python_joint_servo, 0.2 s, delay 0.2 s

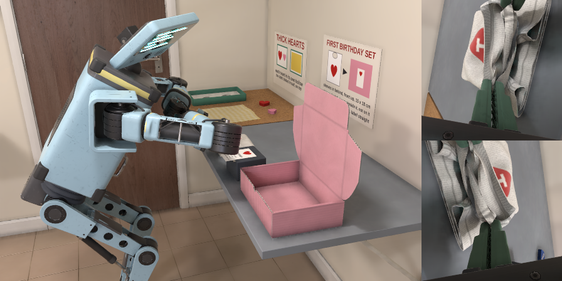R joints 117 28 -105 138 16 -96 18, 468 -57 49, 83 15 -54, 55 0 84, 2. L joints 108 34 -96 140 12 -88 9, 468 54 48, 80 -27 -54, -56 0 -83, 4. Torso joints 299. Base. Camera 82 -1507 672, 21 90 -37, 97 -24 -4
right.servo_j([2.038, 0.481, -1.827, 2.415, 0.284, -1.684, 0.319])
right.gripper.move(0.002)
left.servo_j([1.882, 0.591, -1.682, 2.436, 0.215, -1.540, 0.153])
left.gripper.move(0.004)
torso.move(0.299)
base.move(0.000, 0.000, 0.000)

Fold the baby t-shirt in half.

right.servo_j([2.037, 0.482, -1.826, 2.419, 0.287, -1.687, 0.319])
right.gripper.move(0.017)
left.servo_j([1.883, 0.592, -1.679, 2.440, 0.220, -1.542, 0.152])
left.gripper.move(0.014)
